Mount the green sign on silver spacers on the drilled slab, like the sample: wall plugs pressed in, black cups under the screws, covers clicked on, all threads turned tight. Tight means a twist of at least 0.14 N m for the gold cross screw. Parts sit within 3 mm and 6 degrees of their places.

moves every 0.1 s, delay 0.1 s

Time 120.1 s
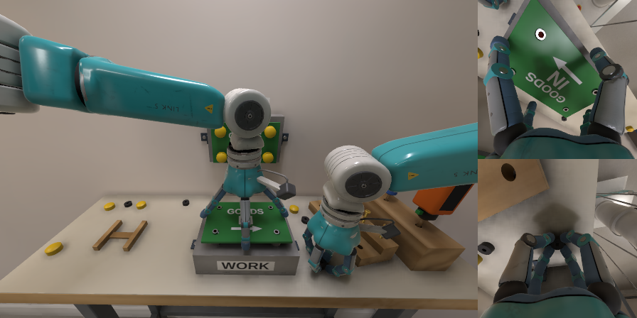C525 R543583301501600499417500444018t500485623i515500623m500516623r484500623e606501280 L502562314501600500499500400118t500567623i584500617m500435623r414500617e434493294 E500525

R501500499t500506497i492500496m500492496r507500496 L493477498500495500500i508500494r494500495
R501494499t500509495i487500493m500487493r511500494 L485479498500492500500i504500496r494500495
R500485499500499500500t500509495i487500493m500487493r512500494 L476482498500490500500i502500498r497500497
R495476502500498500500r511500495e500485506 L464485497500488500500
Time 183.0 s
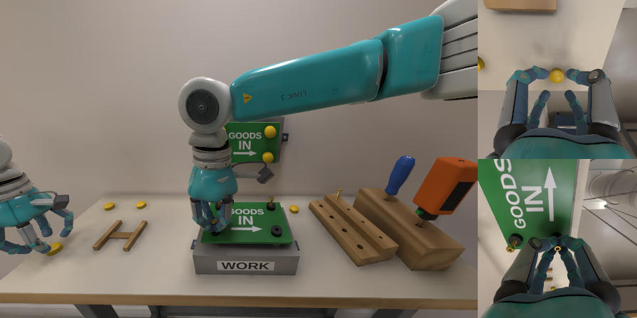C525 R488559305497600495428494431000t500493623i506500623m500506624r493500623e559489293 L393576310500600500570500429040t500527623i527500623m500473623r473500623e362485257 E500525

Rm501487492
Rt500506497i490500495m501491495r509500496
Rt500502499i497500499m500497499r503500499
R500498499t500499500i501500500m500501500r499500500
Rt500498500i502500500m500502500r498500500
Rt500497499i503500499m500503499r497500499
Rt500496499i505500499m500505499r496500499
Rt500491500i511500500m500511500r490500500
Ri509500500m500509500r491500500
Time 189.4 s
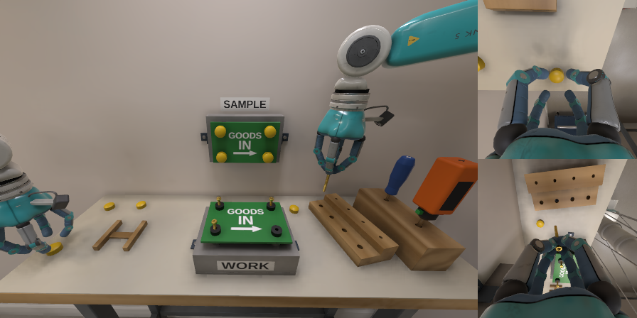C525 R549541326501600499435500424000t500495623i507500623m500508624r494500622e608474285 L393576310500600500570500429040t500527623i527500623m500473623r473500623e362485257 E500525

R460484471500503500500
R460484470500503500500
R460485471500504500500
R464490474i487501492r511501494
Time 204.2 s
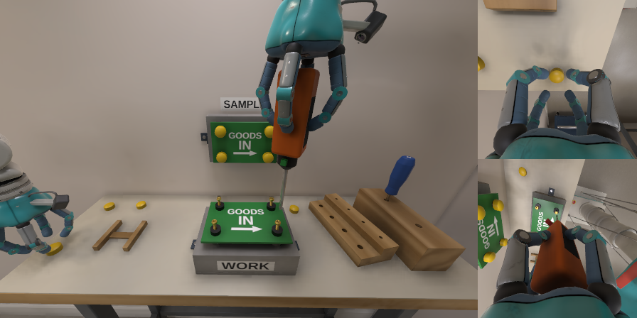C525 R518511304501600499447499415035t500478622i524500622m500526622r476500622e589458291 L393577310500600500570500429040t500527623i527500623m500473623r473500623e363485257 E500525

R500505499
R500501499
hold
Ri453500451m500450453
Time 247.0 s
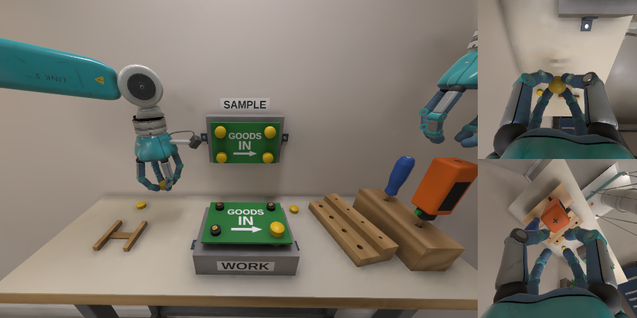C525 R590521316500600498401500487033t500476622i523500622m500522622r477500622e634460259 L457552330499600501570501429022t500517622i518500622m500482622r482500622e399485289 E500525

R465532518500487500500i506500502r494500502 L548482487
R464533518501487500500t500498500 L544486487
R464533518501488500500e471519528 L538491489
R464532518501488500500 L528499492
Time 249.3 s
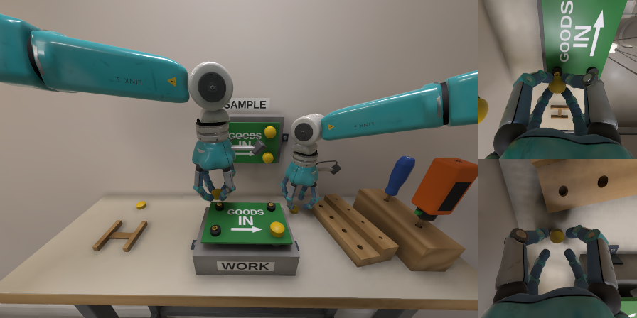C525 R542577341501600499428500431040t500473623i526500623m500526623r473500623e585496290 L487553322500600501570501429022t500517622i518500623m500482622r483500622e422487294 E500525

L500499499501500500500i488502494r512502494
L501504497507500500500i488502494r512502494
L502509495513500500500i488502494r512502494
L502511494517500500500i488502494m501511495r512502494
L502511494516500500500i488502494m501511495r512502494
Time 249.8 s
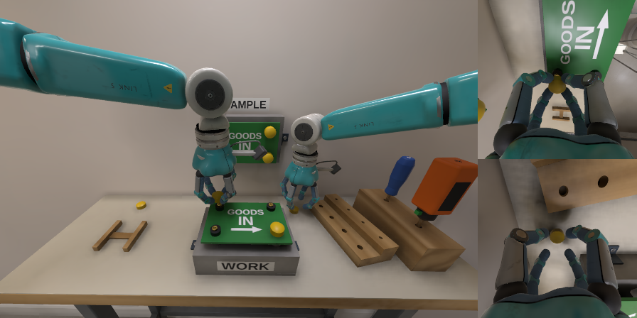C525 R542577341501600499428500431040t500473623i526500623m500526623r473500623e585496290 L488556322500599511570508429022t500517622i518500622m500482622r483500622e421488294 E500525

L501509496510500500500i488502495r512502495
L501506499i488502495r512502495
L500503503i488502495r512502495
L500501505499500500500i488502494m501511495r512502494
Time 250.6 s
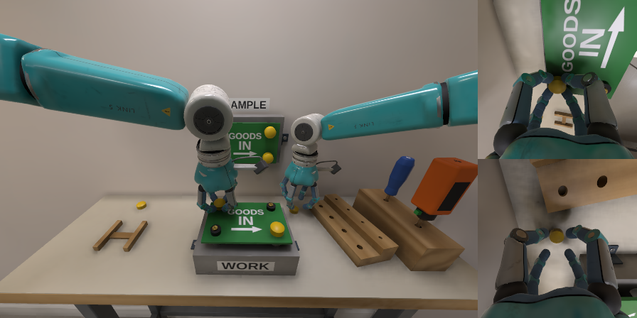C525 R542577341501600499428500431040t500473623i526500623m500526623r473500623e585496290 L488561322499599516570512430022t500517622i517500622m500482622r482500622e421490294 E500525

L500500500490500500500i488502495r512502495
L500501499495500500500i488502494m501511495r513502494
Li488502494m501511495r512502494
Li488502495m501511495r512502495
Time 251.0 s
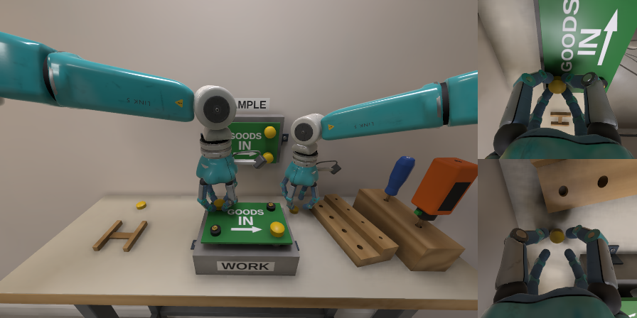C525 R542577341501600499428500431040t500473623i526500623m500526623r473500623e585496290 L488561322499600501570501429022t500517622i517500622m500482623r482500622e424491294 E500525

Li488502495m501511495r512502495
Li488502495m501511495r512502495
Li488502494m501511495r512502494
Li488502494m501511495r512502494
Lt500494498i491502496m500508497r509502496
L500499498t500498499i497501499m500503499r503501499
L500498498t500501500i501500500m500499500r499500500
L500498499t500502500i502500500m500498500r498500500
L500497499t500503500i503500500m500497500r497500500
L500492499
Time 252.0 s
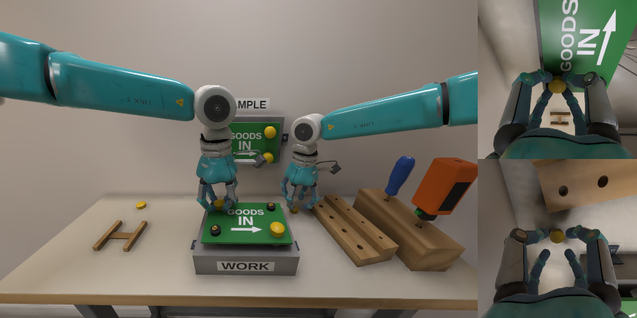C525 R542577341501600499428500431040t500473623i526500623m500526623r473500623e585496290 L488561322499600500570501429026t500519622i519500623m500480623r481500622e424491294 E500525

L500487499t500497501i497500501m500504501r503500501
L500489499t500497501r503500501
L500494499t500496500i496500500m500505500r504500500
Lt500499500m500503499r502500499
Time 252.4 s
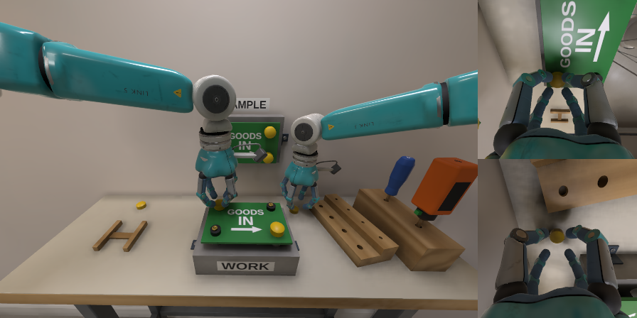C525 R542577341501600499428500431040t500473623i526500623m500526623r473500623e585496290 L488558322499600500570501429024t500518623i519500624m500481624r481500623e424489294 E500525

L500499499t500495498i493500497m500508497r507500497
L500502499t500498500i498500500m500502500r503500500
L500506499t500498499i496500498m500504498r503500499
L500507499t500500501i501500501m500498501r499500501
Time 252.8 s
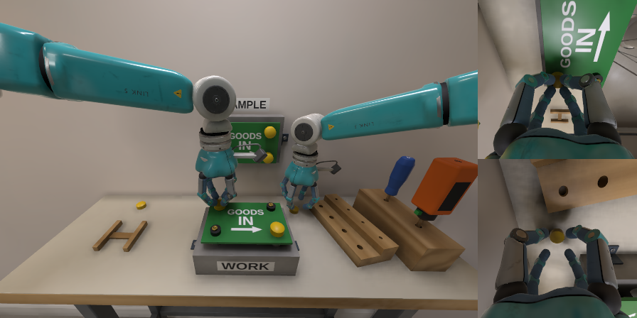C525 R542577341501600499428500431040t500473623i526500623m500526623r473500623e585496290 L488558322499600500570501429014t500515622i514500622m500487622r486500622e424489294 E500525

L501509498t500499499i497500499m500503499r502500499
L501512498t500496498i493500497m500508497r506500497
L501513498
L501513498
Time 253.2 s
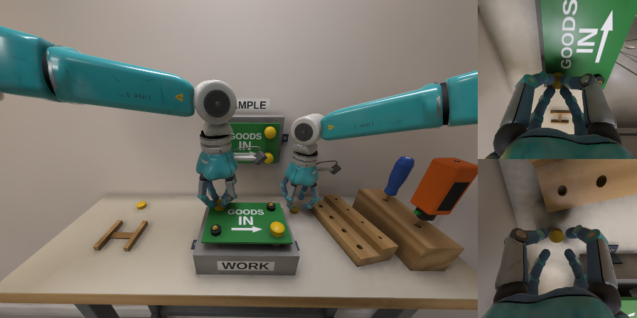C525 R542577341501600499428500431040t500473623i526500623m500526623r473500623e585496290 L488559323499600501570501429014t500514622i514500622m500486622r485500621e424490295 E500525

L500513498r507500499
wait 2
R499505501 L500508498t500498499i494500497m500507497r506500499
R498511501 L500504498t500502500i499500499m500501499r501500501
R499513501 L500499498t500507501i505500500m500495500r495500502
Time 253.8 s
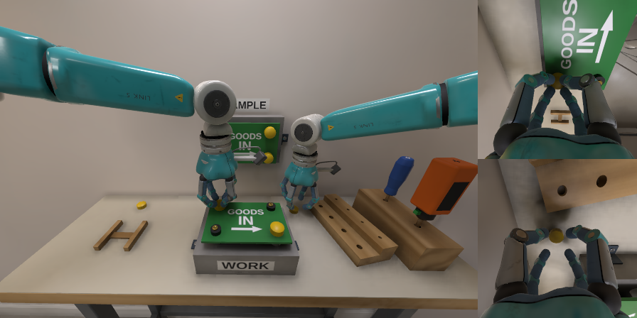C525 R542578341501600499428500431040t500473623i526500623m500526623r473500623e584496290 L488559323499600501570501429014t500514621i514500622m500486623r485500621e424490295 E500525

R499513500t500504500i496500500m500495500r504500500 L500494498t500508501i507500501m500492500r493500502
R500510499t500512500i489500500m500488500r512500500 L500486498t500506501i508500501m500492501r493500502
R500506499i488500500m500488500 L500478499t500503501i504500501m500495501r496500501
R501503499t500502499i496500499m500495498r504500499 L498477500
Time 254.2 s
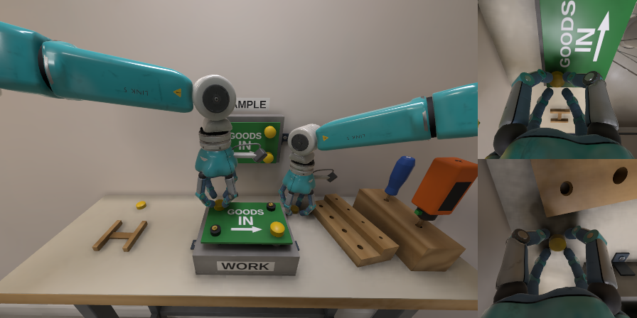C525 R542583341501600498428499431036t500475623i525500623m500524623r475500623e581500289 L488558322499600500570501429026t500520622i519500622m500481622r481500622e423488294 E500525

Rt500505497i492500496m500491496r508500496 L494480503t500505500i505500500m500495500r495500500
R502504499t500508495i488500493m500486493r512500493 L488486505t500505500i505500500m500495500
Rt500509496r512500495 L482492507
L471499510
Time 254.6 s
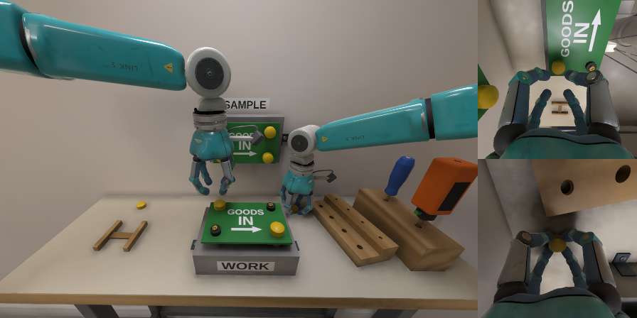C525 R541584341500600499428499431023t500482622i518500622m500518622r482500622e581500289 L485549323499600500570501429036t500525623i524500623m500476623r476500623e420484295 E500525

R501501499m500488495r510500496 L462506513
R501495499i489500495 L457511516
R500486498 L455513517
R497472494 L455513516
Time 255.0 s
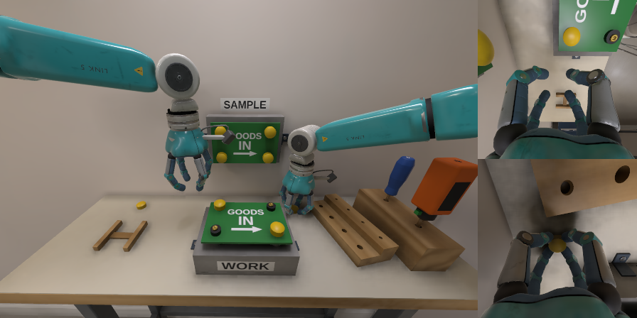C525 R541584341501600499428499431022t500482622i518500622m500518622r482500622e581500289 L473550328500600500570500429040t500527623i526500623m500473623r474500623e409484293 E500525

R495463488 L454513516
R491459482 L454514516
R488458477 L455514517
R486458475 L455513517
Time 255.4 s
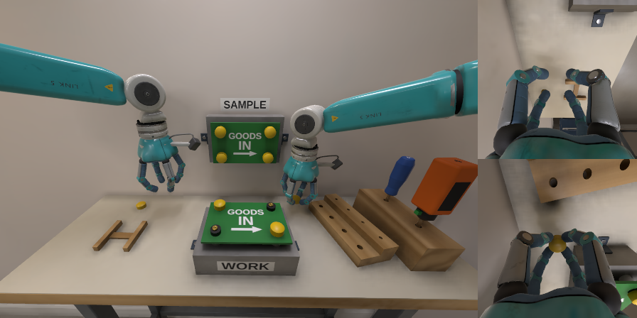C525 R540572338501600499428500431022t500482622i518500622m500518622r482500622e589491290 L452556336499600500570500429040t500527623i527500623m500473623r474500623e399486289 E500525

R485458474 L455513516
R483460474 L459516514
R481464477 L465518512
R481472482 L475520509
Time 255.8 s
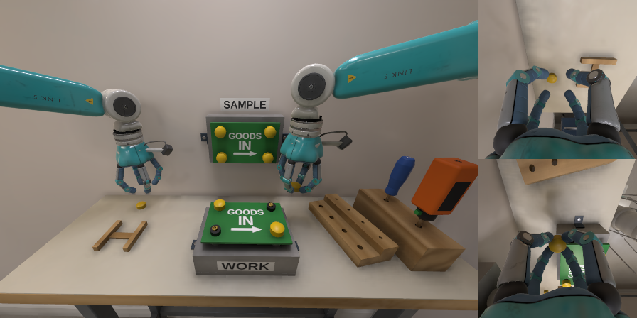C525 R532552326501600500428500431022t500482622i518500622m500518622r482500622e593481291 L431564344500600500570500429040t500527623i527500623m500473623r474500623e394489286 E500525

R482481488 L484520506
R481491494 L492520502
R481499497 L498518500
R484507498 L500511499
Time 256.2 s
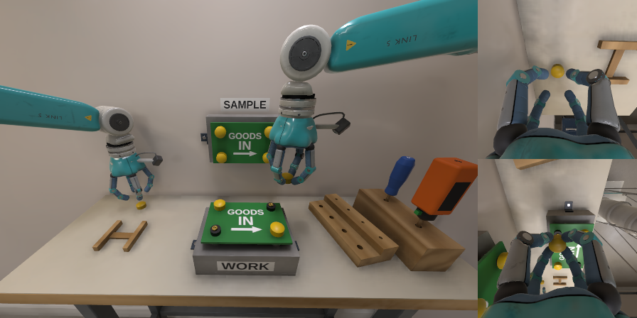C525 R525543321501600499428500431022t500482622i518500622m500518622r482500622e589477292 L423572347500600500570500429040t500527623i527500623m500473623r474500623e396494285 E500525

R488512499
R494516500
R498518500
R499513499
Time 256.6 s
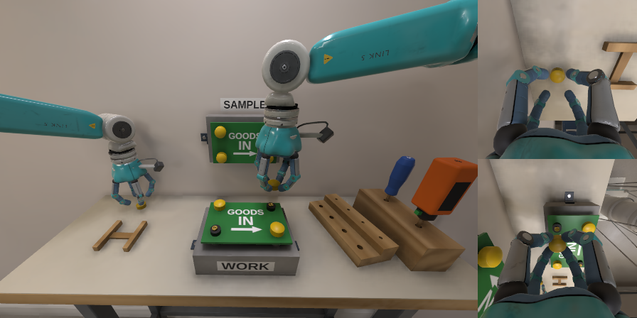C525 R519549321501600499428500431022t500482622i518500622m500518622r482500622e584480293 L423577347499600500570500429040t500527623i527500623m500473623r474500623e397496285 E500525

R500507499
R500503499
R500502499
R500501499
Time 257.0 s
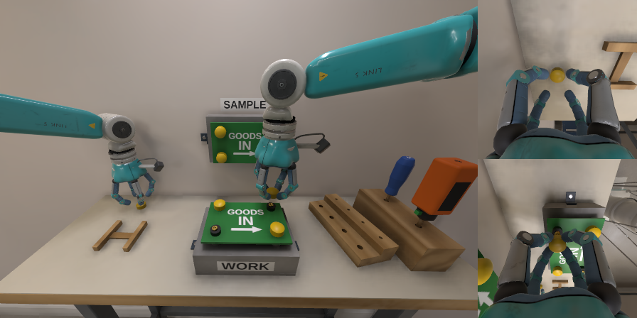C525 R519553321501600499428500431022t500482622i518500622m500518622r482500622e583483293 L423577347499600500570500429040t500527623i527500623m500473623r474500623e397496285 E500525

hold
Rt500507497i489499495m500487494r511499495
hold
hold
R501504497507500500500
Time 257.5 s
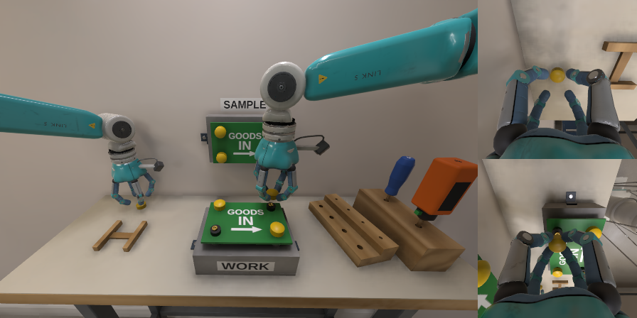C525 R519554321501600499428500431022t500482622i518500622m500517622r482500622e583483293 L423577347499600500570500429040t500527623i527500623m500473623r474500623e397496285 E500525

R501509495514500500500
R501511494517500500500i489499496r511499496
R500511494516500500500i489499496r511499496e504501499
R500509496510500500500i489499496r511499496
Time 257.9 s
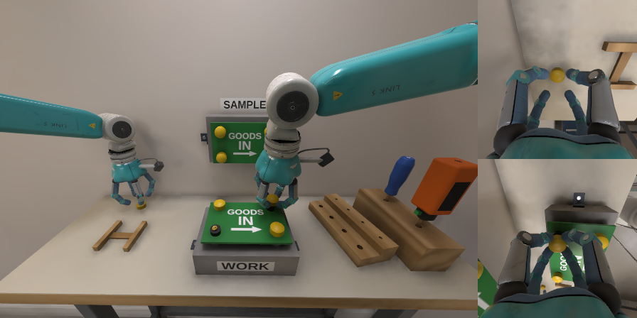C525 R519558320501598519428514432022t500482622i518500622m500517622r483500622e586484293 L423577347499600500570500429040t500527623i527500623m500473623r474500623e397496285 E500525

R500506499i489499495r511499495
R500504502i489499495r511499495
R500501505499500500500i489499495r511499495
R501500505494500500500i489499495r510499495
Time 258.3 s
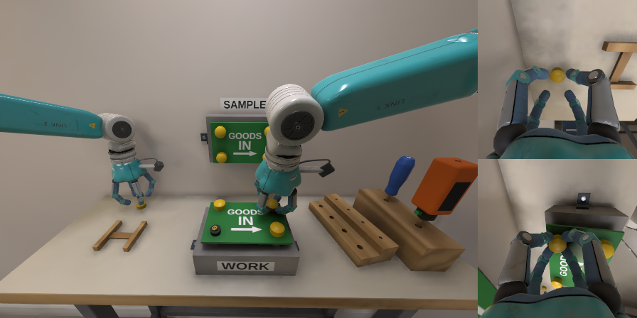C525 R519561320501597524428517433022t500482622i518500623m500517622r483500623e586485292 L423577347499600500570500429040t500527623i527500623m500473623r474500623e397496285 E500525

R501499504488500500500i489499495m501487495r510499495
R501499503485500500500i489498495m501487495r510499495
R501500502485500500500i489498495m501487494r510498495
R500501501489500500500i488498495m501487494r510498495
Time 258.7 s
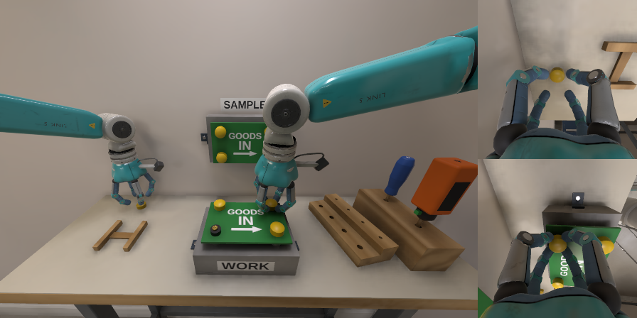C525 R519561321501600507428505431022t500483622i518500623m500518623r483500622e584486293 L423577347499600500570500429040t500527623i527500623m500473623r474500623e397496285 E500525

Ri489498495m501487494r511498495
R501500499498500500500i489498495m501487494r510498495
Ri489498495m501487494r510498495
Ri489498495m501487494r510498495
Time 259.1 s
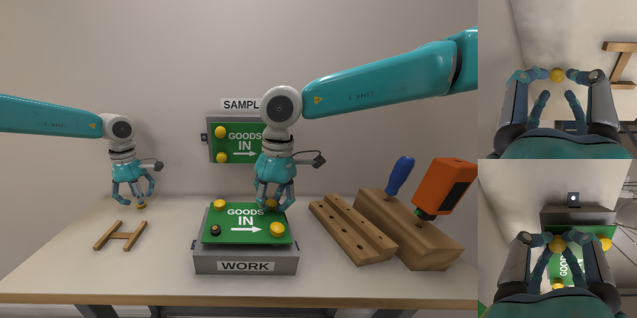C525 R519562321500600499428500431022t500482622i518500622m500518623r483500622e582487293 L423577347499600500570500429040t500527623i527500623m500473623r474500623e397496285 E500525

Ri489498495m501487494r510498495
Ri489498495m501487494r510498495
Ri489498495m501487494r510498496
Rt500505498i491499497m501490496r508499497
R500499499t500502499i497500499m500497499r503500499
R500498499t500499500i501500500m500501500r499500500
R500498499t500498500i502500500m500502500r498500500
R501497499t500497500i503500500m500503500r497500500
R500492499
R500487499t500503501i496500500m500496500r503500501
R500489499i496500500r503500501
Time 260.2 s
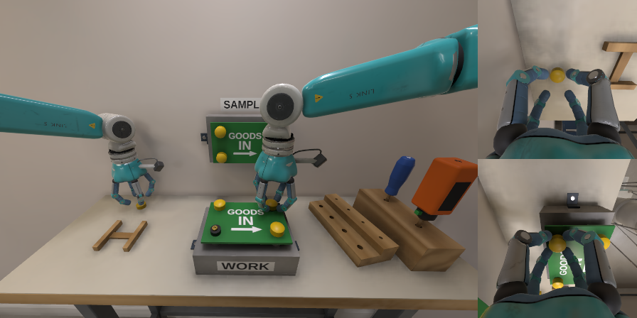C525 R519560321501600499428499431029t500479622i521500623m500521623r479500622e582486293 L423577347499600500570500429040t500527623i527500623m500473623r474500623e397496285 E500525

R500494499i496500500r504500500
Rt500501499m500498499r502500499
R500499499t500505498i493500497m500493497r507500497
R500502499t500503500i498500500m500498500r503500500
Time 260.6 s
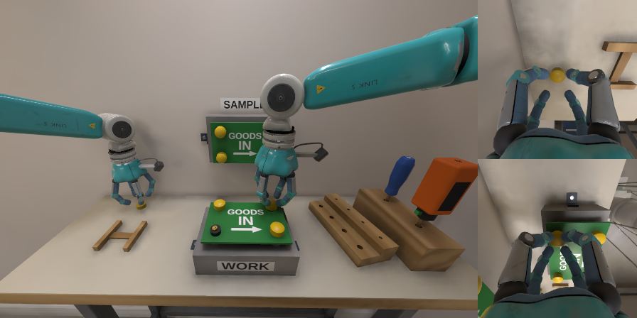C525 R519558321501600498428499431021t500483623i517500623m500516623r483500623e583484293 L423577347499600500570500429040t500527623i527500623m500473623r474500623e397496285 E500525

R500505499t500502499i497500499m500497499r503500499
R500507499t500504498i494500497m500494497r506500497
R501509499i494500497m500494497r506500497
R501512499r505500498
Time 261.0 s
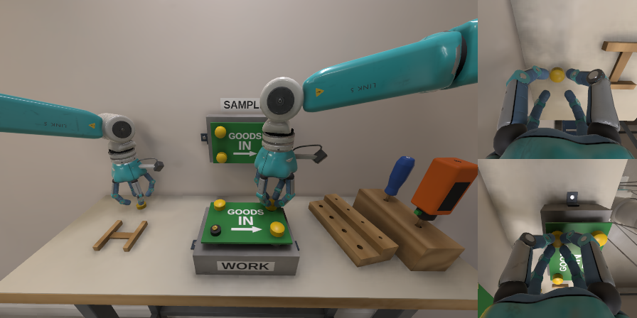C525 R519559321500600499428499431015t500486622i515500622m500514622r486500622e582485293 L423577347499600500570500429040t500527623i527500623m500473623r474500623e397496285 E500525

R501515499
Rm500496499
hold
hold
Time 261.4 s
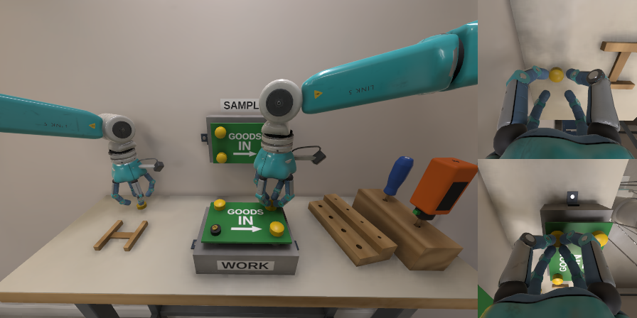C525 R518559322500600499428500431011t500488621i514500621m500512620r488500620e582486294 L423577348499600500570500429040t500527623i527500623m500473623r474500623e397496286 E500525

R502510499t500501500i496500500m500497500r502500500 L500505501
R502505499t500497501i500500501m500502501r498500501 L500510501
R502501499t500492502i506500502m500508502r492500502 L500513501
R502495499t500491502i508500502m500510502r490500502 L501513500t500496500i496500500m500504500r504500500
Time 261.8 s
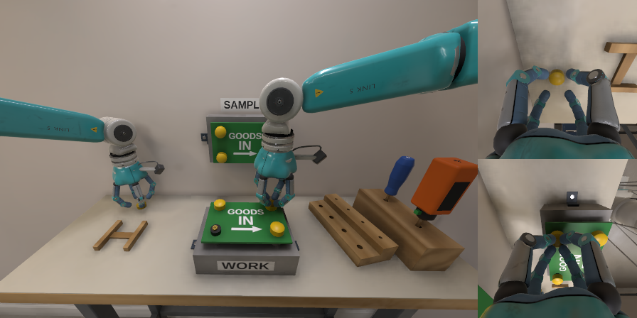C525 R518559321500600499428499431013t500486621i514500621m500512621r488500621e582485293 L423580347499600500570500429040t500527623i527500623m500473623r474500623e398497285 E500525

R501486499i508500502m500510502r491500502 L501509499t500488500i488500500m500512500r512500500
R500478499m500505501r495500501 L500505499t500488500m500512500
R502476498i502500501r498500501 L500503499t500498499i497500499m500504499r503500499
R507477497 Lt500496497i492500496m500508496r507500496
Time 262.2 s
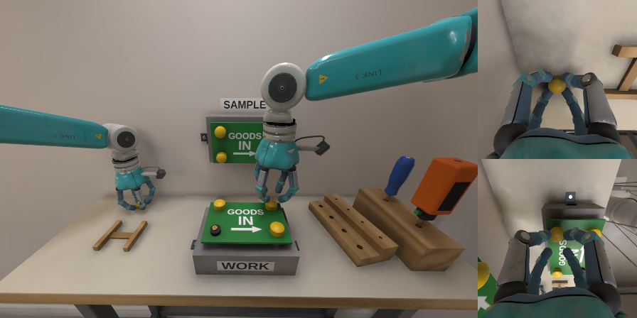C525 R519553321501600499428500431031t500478623i522500623m500522623r478500623e583483294 L423583348499600500570501429024t500518624i519500624m500481624r481500624e400500286 E500525

R514480494 Lt500493496i488500494m500513494r512500494
R522483490r501500500 L500502498t500492497
R532487486
R540490482 L500500498
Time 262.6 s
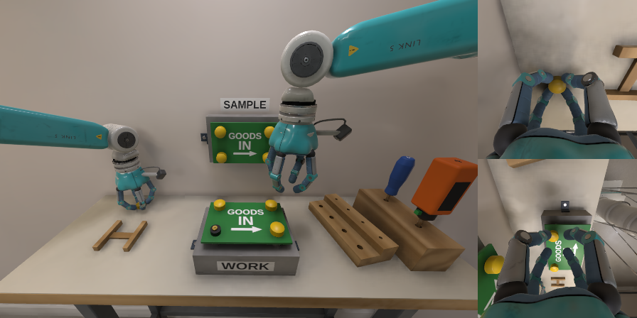C525 R527545318501600499428500431031t500478623i522500624m500522623r478500623e591477292 L423583348500600500570500429022t500518622i518500622m500482622r483500622e401500286 E500525

R545492480 L500494498500501500500
R547494480 L500485497t500493497
R547494479e543487475 L504476495
R547494479 L511473492
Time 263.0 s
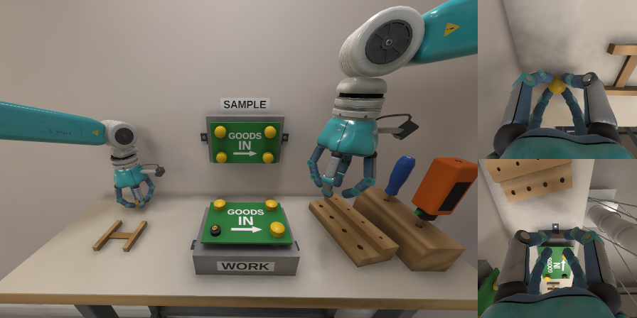C525 R546542310500600499428500431031t500478623i522500624m500522623r478500623e609474284 L423579347499600500570500428022t500518622i518500622m500482623r482500622e399498285 E500525

R545495480 L521473486
R542499482 L529473481
R533504486 L535475476
R523508490 L539478473
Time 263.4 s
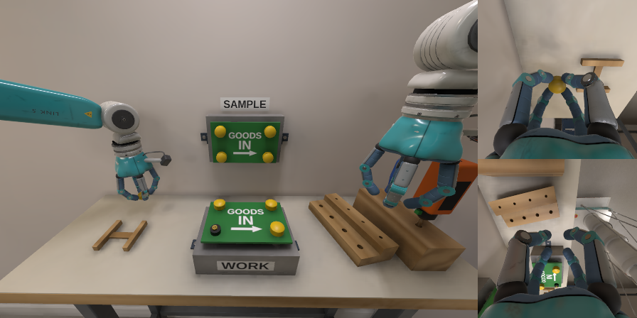C525 R565541302501600499428500431031t500478623i522500624m500522623r479500623e626469271 L433568341499600500570501428022t500518622i518500622m500482623r482500622e394491285 E500525

R513511494 L541479472
R507513497 L541479473
R503508498 L541478473
R500502499 L542478472
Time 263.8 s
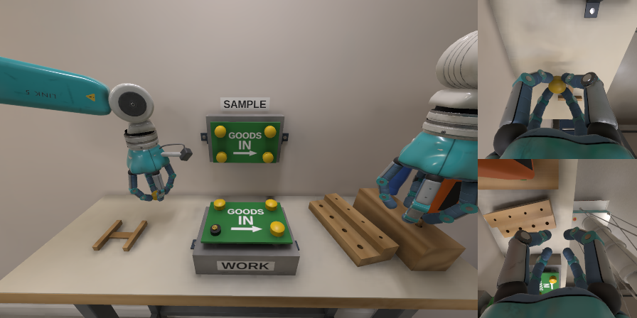C525 R571546299501600498428499431031t500478623i522500624m500522623r479500623e630470265 L451559329499600500570501428022t500518622i518500622m500482623r482500622e395487286 E500525

L541478472
L541479473
L541479473
L541479473
